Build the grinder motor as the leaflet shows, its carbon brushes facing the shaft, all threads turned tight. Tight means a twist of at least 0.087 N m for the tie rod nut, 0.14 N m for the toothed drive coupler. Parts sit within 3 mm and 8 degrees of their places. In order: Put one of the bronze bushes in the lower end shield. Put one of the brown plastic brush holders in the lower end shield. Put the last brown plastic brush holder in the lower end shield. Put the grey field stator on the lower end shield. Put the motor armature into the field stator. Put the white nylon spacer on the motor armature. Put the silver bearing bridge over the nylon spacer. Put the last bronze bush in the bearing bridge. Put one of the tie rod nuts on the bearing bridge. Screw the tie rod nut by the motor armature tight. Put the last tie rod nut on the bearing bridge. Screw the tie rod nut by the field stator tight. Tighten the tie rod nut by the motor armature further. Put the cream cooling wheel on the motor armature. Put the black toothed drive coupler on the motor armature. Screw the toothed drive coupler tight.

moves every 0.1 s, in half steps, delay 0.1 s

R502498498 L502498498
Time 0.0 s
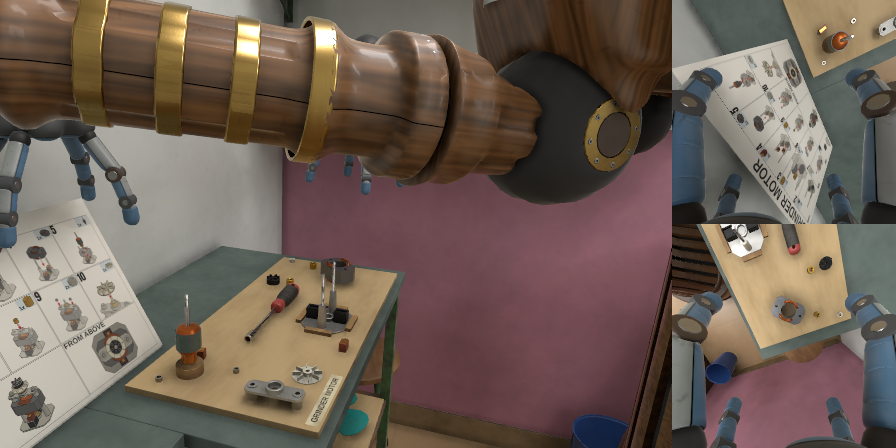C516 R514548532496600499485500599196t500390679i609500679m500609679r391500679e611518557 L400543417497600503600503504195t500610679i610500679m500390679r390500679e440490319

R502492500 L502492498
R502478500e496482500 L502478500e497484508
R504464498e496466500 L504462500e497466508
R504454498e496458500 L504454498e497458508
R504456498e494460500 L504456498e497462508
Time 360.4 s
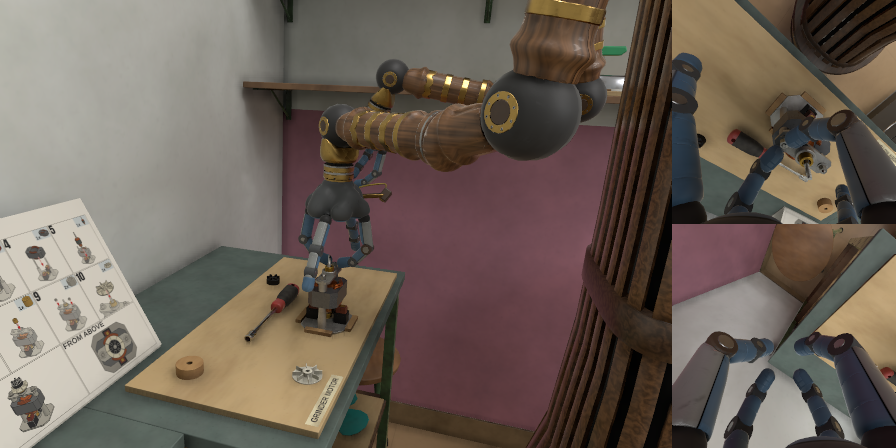C516 R511553570467591526450507414044t500468679i532500679m500531679r469500679e634496521 L503584481500600500598500480011t500516662i634500667m500485662r366500667e558502393

L502498498502408502500i508500493r492500493
L502498498500408500500i505500496m500499501r496500496
L502498498500408500500t500501500i503500497r496500496
L500500498502428500500r495500496
L500500496502466500500
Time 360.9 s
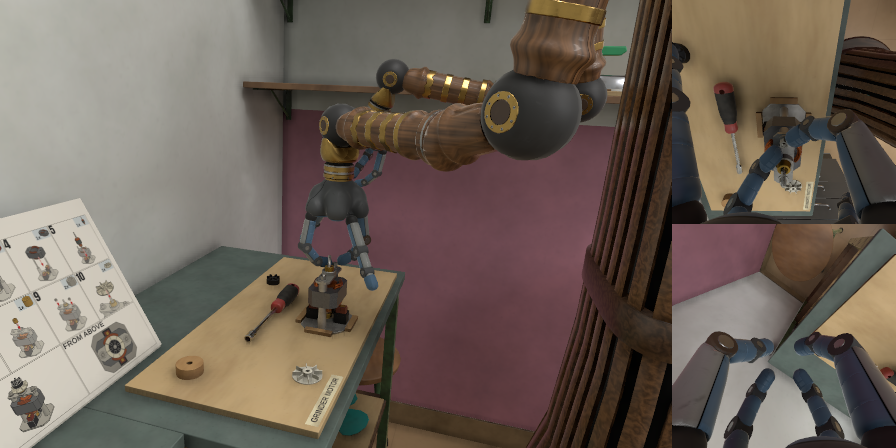C516 R511553570467591526450507414044t500468679i532500679m500531679r469500679e634496521 L503584481499600499579501562014t500517663i645500659m500483663r359500662e559502393

L502498496r495500496
Li503500497r498500498
Li503500498
Lt500495500i506500495m500505500
hold
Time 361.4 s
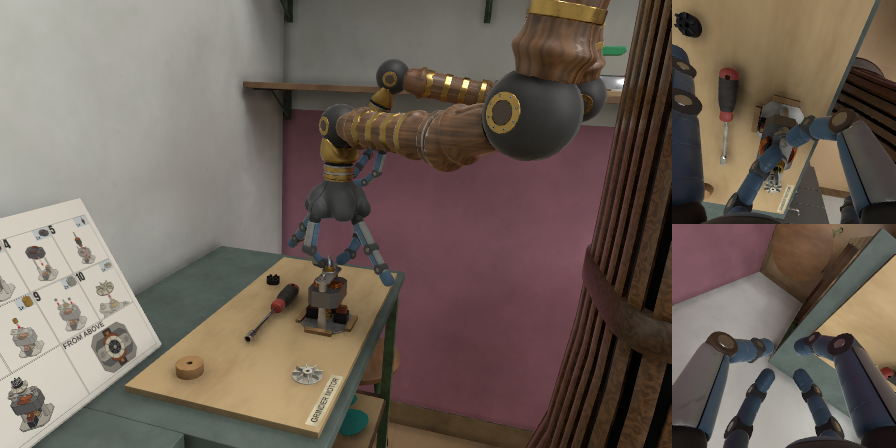C516 R511553570467591526450507414044t500468679i532500679m500531679r469500679e634496521 L503584481499600500573500568014t500517663i641500662m500483663r356500660e559502393

Lt500496500
Lt500499499i501500499m500503498r498500498
L500498498500520500500t500497497i497500503m500506495r501500501
L500500498500558500500i492500507m500507494r506500505
L502500498500584500500t500496497r508500507
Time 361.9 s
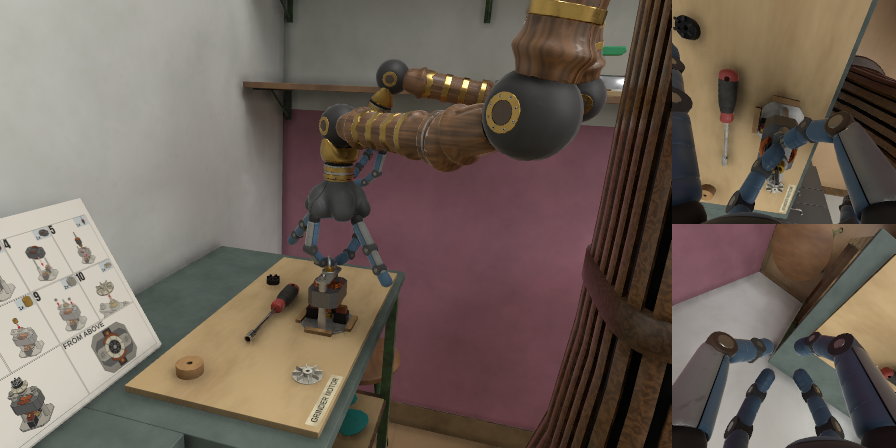C516 R511553570467591526450507414044t500468679i532500679m500531679r469500679e634496521 L503584481499600500581500559005t500513662i644500660m499488662r358500661e559502393

L502498498500590500500t500498499i492500506m501503499
L502498498500590500500
L502500496500592500500i498500501r500500499
L502500496498592500500i497500502
L502500498498590500500
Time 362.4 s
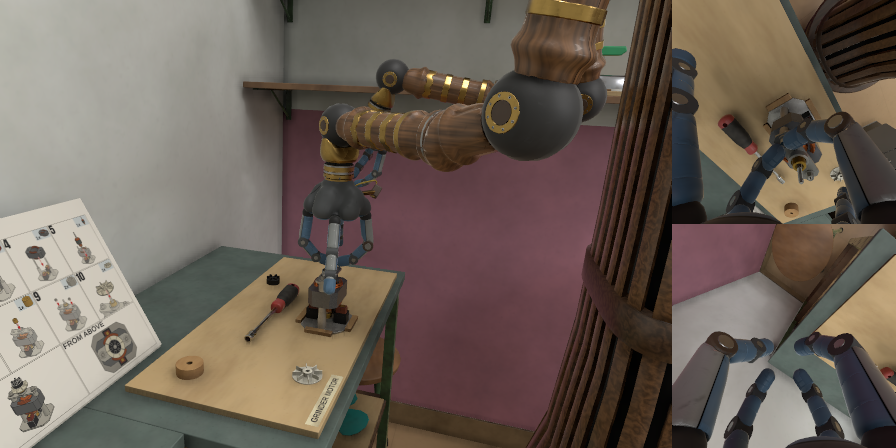C516 R511553570467591526450507414044t500468679i532500679m500531679r469500679e634496521 L503584481499600500597501476005t500512662i634500667m500488662r368500669e558502392

L502500498500590500500t500498499i496500502r495500496
L502500498500590500500
L502500496500592500500i497500501
L500500496500592500500
L502500498500570500500
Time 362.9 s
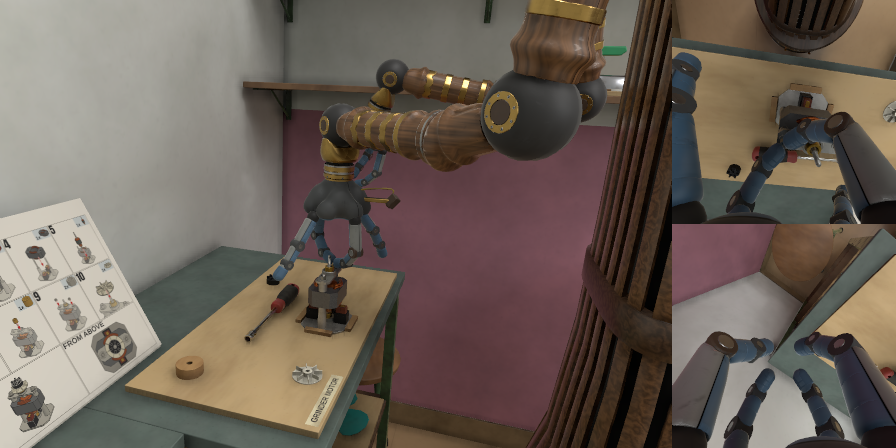C516 R511553570467591526450507414044t500468679i532500679m500531679r469500679e634496521 L503584481499600500544500410004t500512662i629500670m500488662r369500670e558502392

L502500498500532500500
hold
hold
L502500498500494500500m500503498r496500497
L500500498500482500500t500499500m500501500r498500499
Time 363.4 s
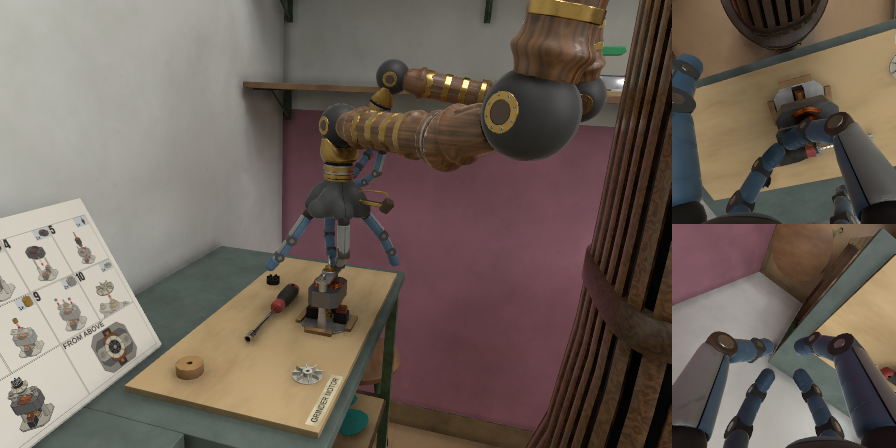C516 R511553570467591526450507414044t500468679i532500679m500531679r469500679e634496521 L503584481500600500523500403004t500512662i628500670m500488662r369500670e558502392

L500500498500452500500t500501500m500499500r499500500
L502500496500422500500t500502500m500498500
L502500496500408500500t500502500m499498500
L500500498500408502500t500503500m499497500
L500498498500408502500
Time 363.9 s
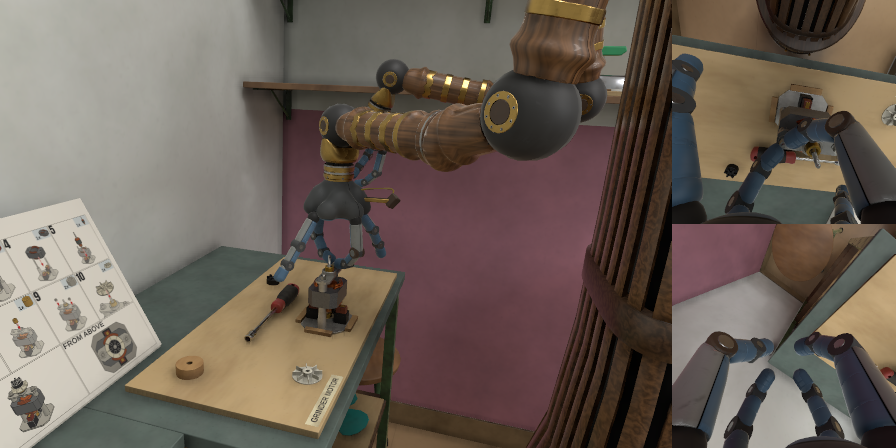C516 R511553570467591526450507414044t500468679i532500679m500531679r469500679e634496521 L503584481500600500574500433009t500514662i628500670m500486662r370500670e558502393

L502498498502408500500i501500499m500498500r498500499
L502498498502408500500i509500494r491500494
L500498496502406500500t500501501i513500491r488500491
L500498496502406500500i513500491r489500491
L502500498500408500500i509500494r494500495
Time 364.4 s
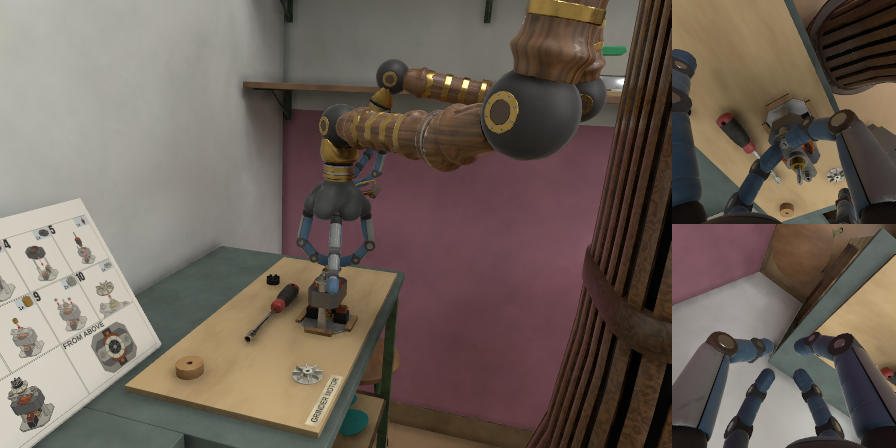C516 R511553570467591526450507414044t500468679i532500679m500531679r469500679e634496521 L503584481500600500599500516013t500517662i638500663m500484662r361500664e559502393

L502500498500408500500i505500496m500499500r495500495
L500498498500430502500i502500498
L502498496500468502500i501500499
L502498498502492500500
Lr499500499
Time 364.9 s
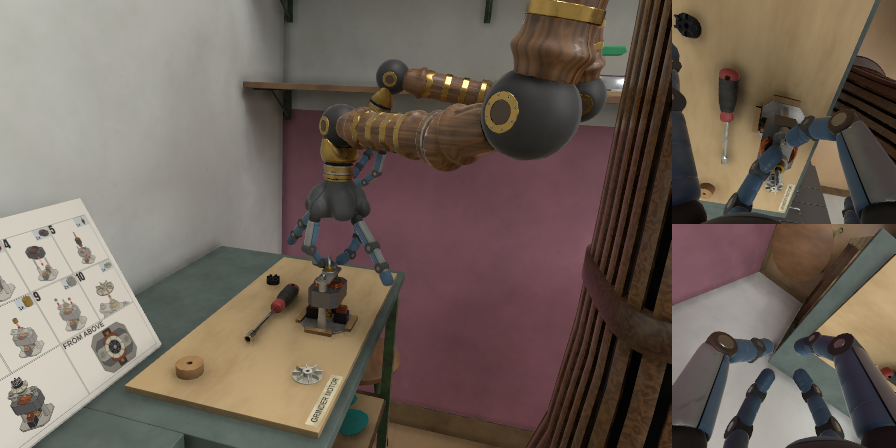C516 R511553570467591526450507414044t500468679i532500679m500531679r469500679e634496521 L503584481499600499573501568014t500517663i645500658m500483662r355500658e559502393

hold
Lt500495500m500504500
hold
Lm500505500
Lt500499499i499500501m500502499r501500501
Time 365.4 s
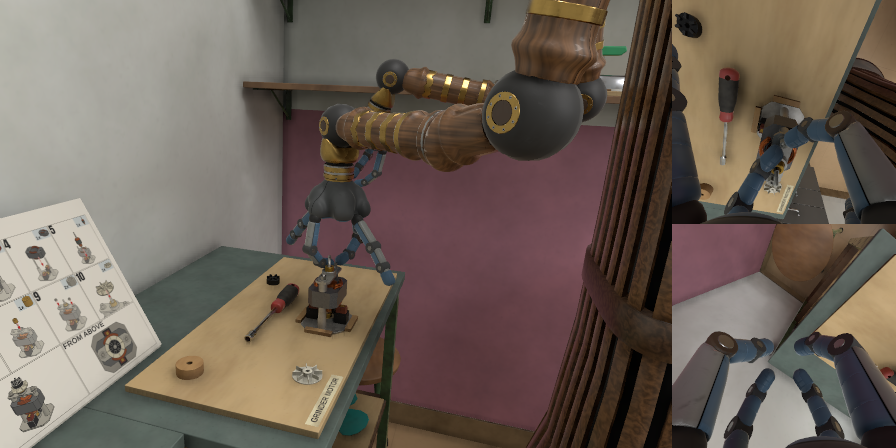C516 R511553570467591526450507414044t500468679i532500679m500531679r469500679e634496521 L503584481499600500573500568007t500513663i646500658m500486663r354500657e559502393

Lt500497497i495500504m500504496r503500503
Lt500496496i492500506m500506494r507500506
L500500496500522500500i492500506m500505496r508500506
L502500496500558500500t500498499i492500506m500502499r508500506
L502498496500582500500i493500505m500503499r508500506
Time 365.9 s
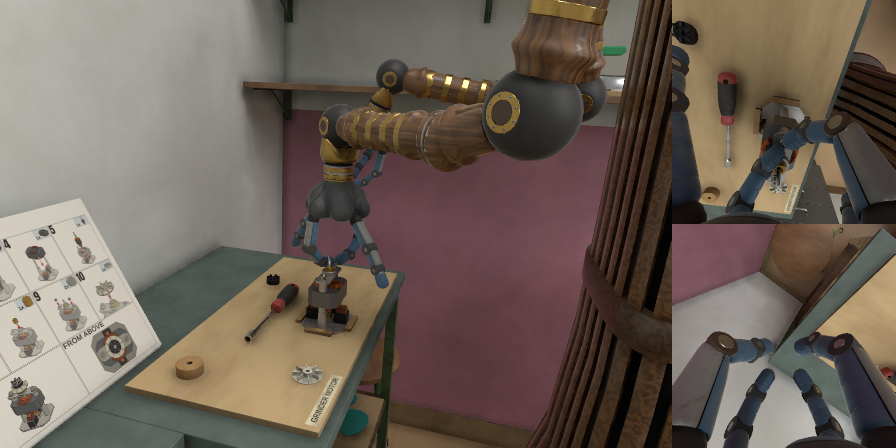C516 R511553570467591526450507414044t500468679i532500679m500531679r469500679e634496521 L503584481499600500586500552005t500512662i637500665m500488661r363500664e559502393

L500498498498590500500t500497499i492500505r508500505
L500500498498592500500t500498499i493500505m500502499r508500505
L500500498500592500500
L500500496500590500500
L500500496500590500500
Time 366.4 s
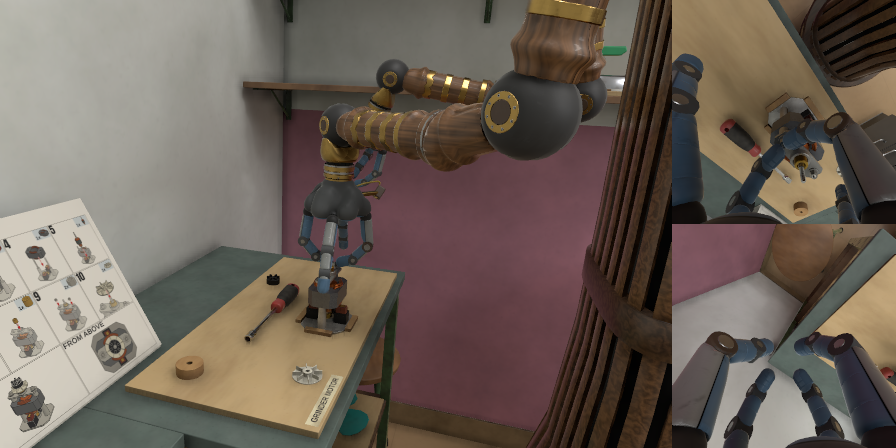C516 R511553570467591526450507414044t500468679i532500679m500531679r469500679e634496521 L503584481499600500595501468005t500512662i628500671m500488661r372500670e558502393

L500500498500592500500i501500499r499500500
L502500498500592500500m500503499
L502500498500590500500
L500500498500590500500
L500500498498570500500t500497498
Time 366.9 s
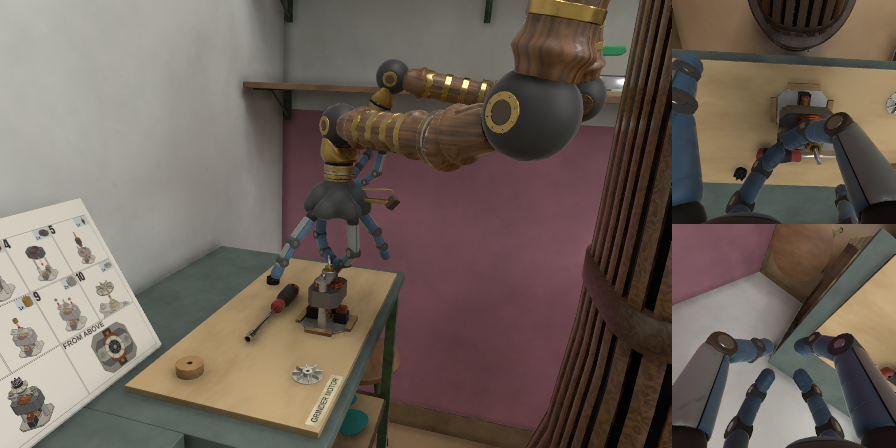C516 R511553570467591526450507414044t500468679i532500679m500531679r469500679e634496521 L503584481499600500530500405004t500512662i629500670m500488662r371500670e558502392

L502500498500534500500
L502500498500508500500
hold
hold
L502500498500492500500t500499499m500501499
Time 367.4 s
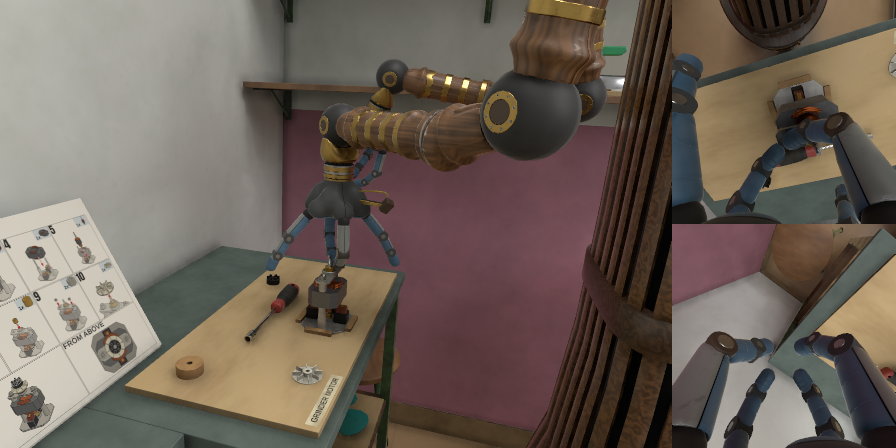C516 R511553570467591526450507414044t500468679i532500679m500531679r469500679e634496521 L503584481499600500522500402004t500512662i629500670m500488662r371500670e558502392

L502500498500482500500t500501500m500501500
L500500498500452500500m500499500
L500500496502422500500t500502500m500498500
L502500496502410500500t500503500m500497500
L502500498500408500500m500497500
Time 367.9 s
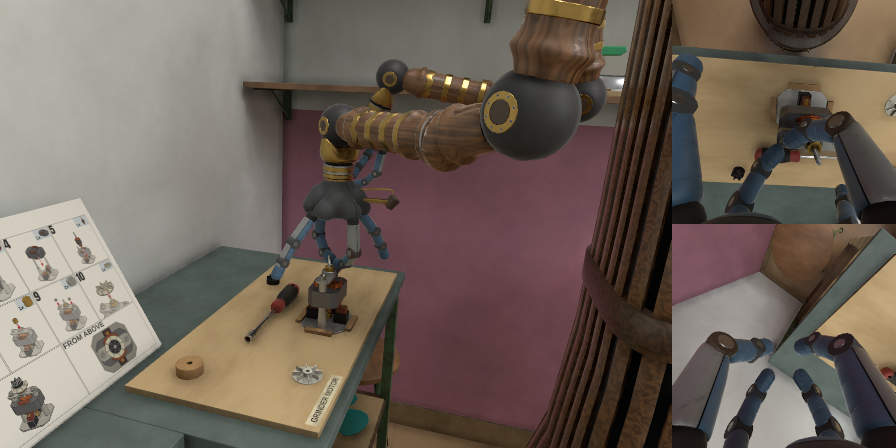C516 R511553570467591526450507414044t500468679i532500679m500531679r469500679e634496521 L503584481500600500568500427008t500514662i629500670m500486661r371500670e558502392

L502498498500406500500m500497500
L500498498500406502500t500501500i505500497r495500497
L500498496502408502500i511500493m500499501r489500493
L500498498502408500500t500501500i513500491r487500491
L502500498502408500500t500501501i510500492m500499501r490500492
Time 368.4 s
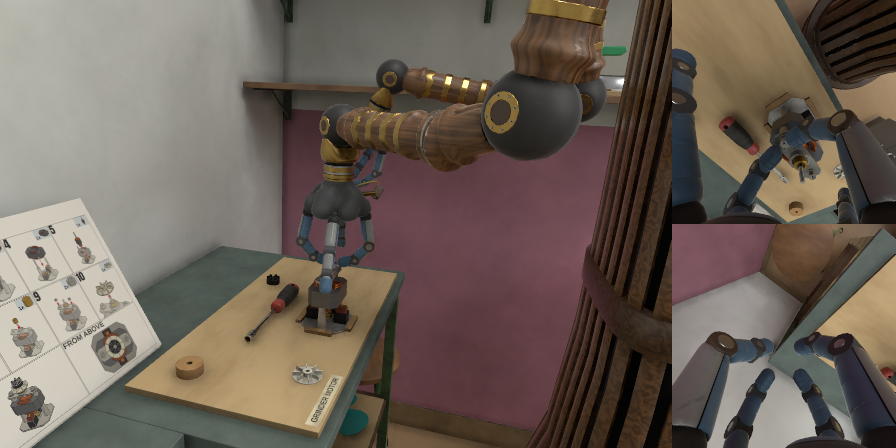C516 R511553570467591526450507414044t500468679i532500679m500531679r469500679e634496521 L503584481499600500599501516013t500517662i640500663m500483662r359500662e558502393

L502500498500408500500i506500495r494500495
L502498496500408500500i504500496r495500496
L500498496502428500500
L502498496502466500500
L502498498
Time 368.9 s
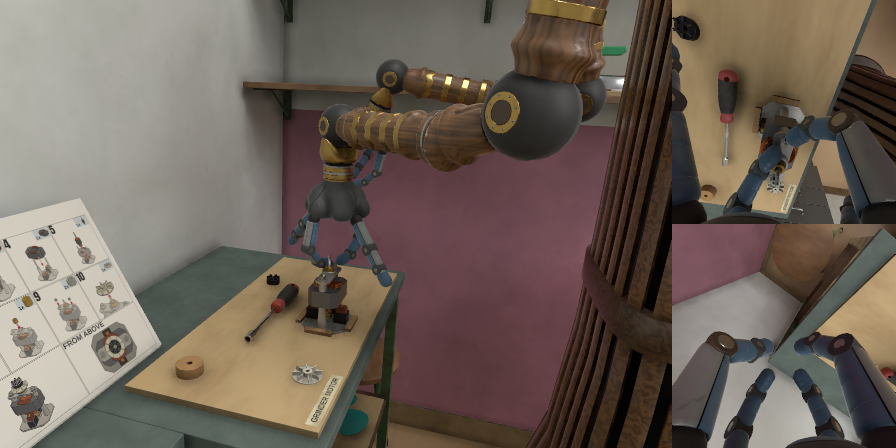C516 R511553570467591526450507414044t500468679i532500679m500531679r469500679e634496521 L503584481500600500573500569015t500517663i645500658m500483663r356500659e559502393

hold
hold
Lt500495500m500505500
hold
hold
Lt500498498i499500501m500502498r499500499
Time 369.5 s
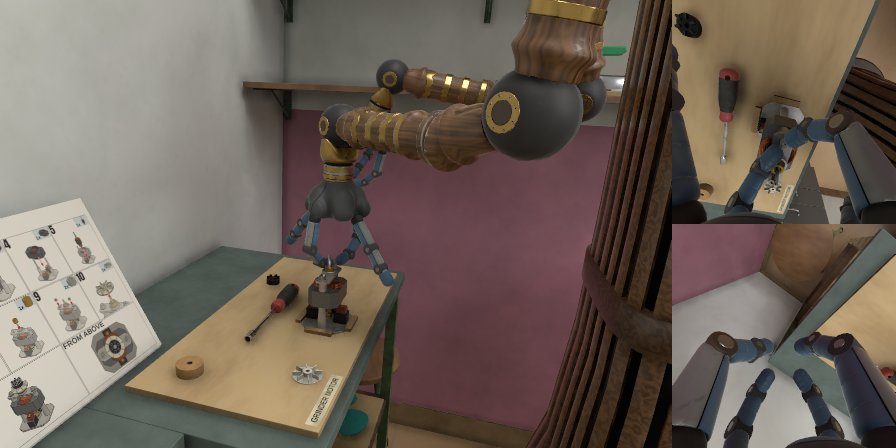C516 R511553570467591526450507414044t500468679i532500679m500531679r469500679e634496521 L503584481500600500573500568007t500513663i645500658m500486663r356500659e559502393

L502500496500520500500t500497497i496500504m500505496r502500501
L502500496500558500500t500496496i492500506m500506495r507500505
L500498498500584500500t500498498i492500506m500503498r507500506
L500498498500592500500t500498499i492500506r502500502
L502500498500592500500i494500505
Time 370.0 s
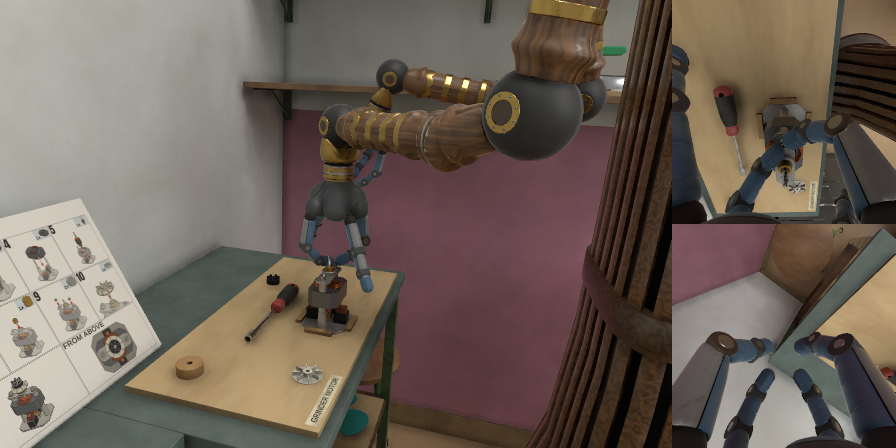C516 R511553570467591526450507414044t500468679i532500679m500531679r469500679e634496521 L503584481500600500596500528005t500512662i637500664m500488661r367500668e559502393

L502500498500590500500i494500504
L500500496500590500500i494500504
L500500498500590500500r499500499
L502500498498592500500
L502500498498592500500
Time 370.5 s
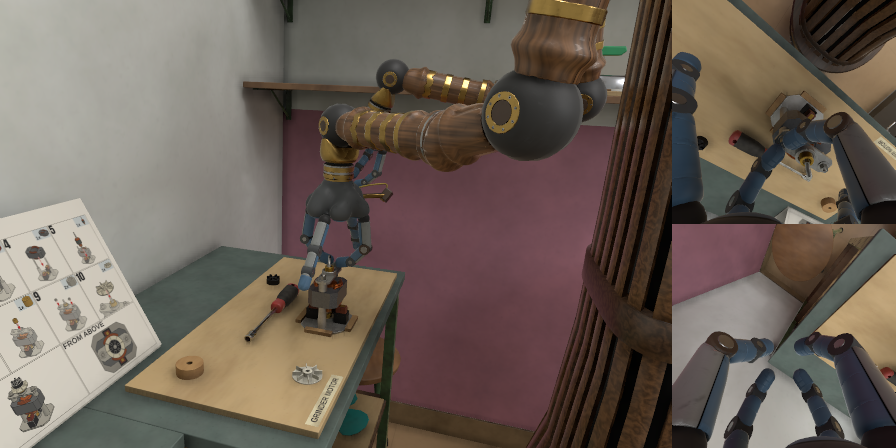C516 R511553570467591526450507414044t500468679i532500679m500531679r469500679e634496521 L503584481500600500583500445004t500512662i629500670m500488661r365500666e558502393

L500500498500590500500r502500501
L500500498500590500500
L502500498500570500500r504500502
L502500498500534500500r504500503
hold
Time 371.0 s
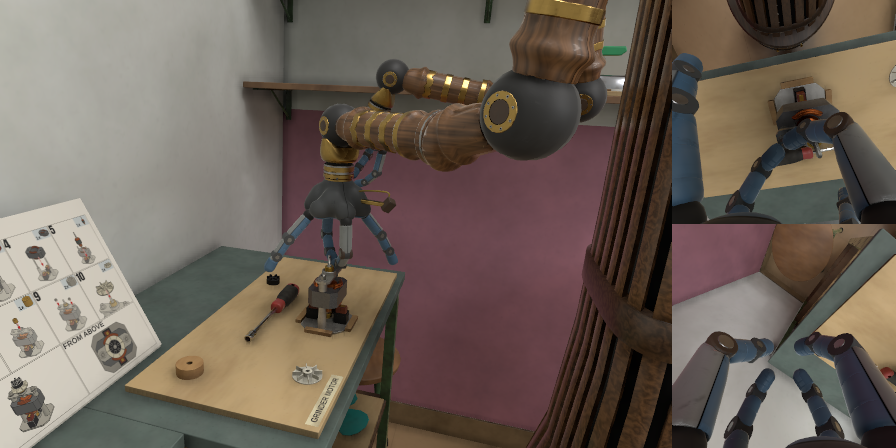C516 R511553570467591526450507414044t500468679i532500679m500531679r469500679e634496521 L503584481500600500523500403004t500512662i629500670m500488661r368500668e558502392

hold
L500500498500492500500m500502499
L500500498500482500500t500499500m500501500r500500499
L502500498500452500500t500501500m500499500r499500499
L502500498502422502500t500502500m500498500
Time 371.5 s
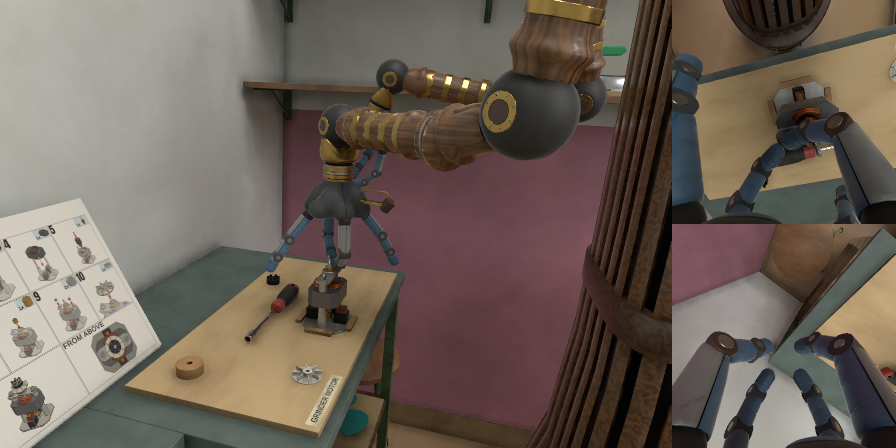C516 R511553570467591526450507414044t500468679i532500679m500531679r469500679e634496521 L503584481500600500532500405004t500512662i629500670m501488661r370500670e558502393

L502500496502408502500t500503500m500497500
L500498496500408500500m500497500
L500498498500408500500
L500498498502408500500t500502500i506500496m500499501r495500497
L502500496502408500500i511500492m499499501r491500493
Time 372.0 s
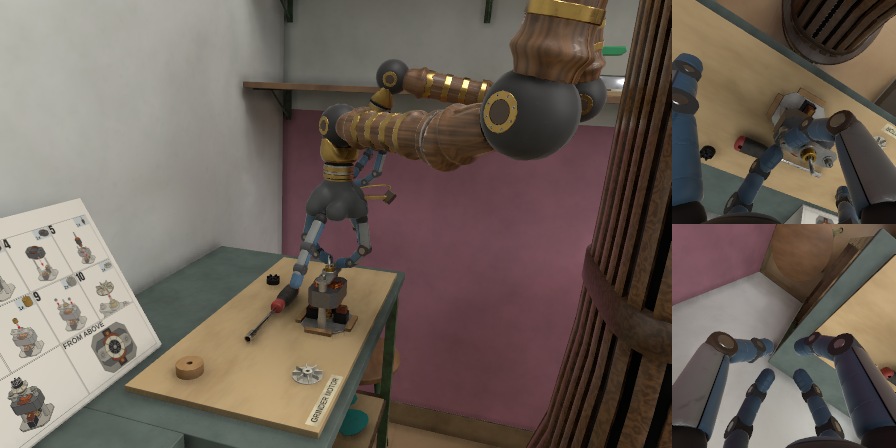C516 R511553570467591526450507414044t500468679i532500679m500531679r469500679e634496521 L503584481499600499593500463011t500515662i629500670m501485661r368500669e558502393

L502498496502406500500i513500491r490500492
L502498498500406500500t500501501i510500492m500499501r491500493
L500498498500408500500i506500495m500499501r494500495
L500500498500408500500i502500498r497500497
L502500498502430502500i505500496
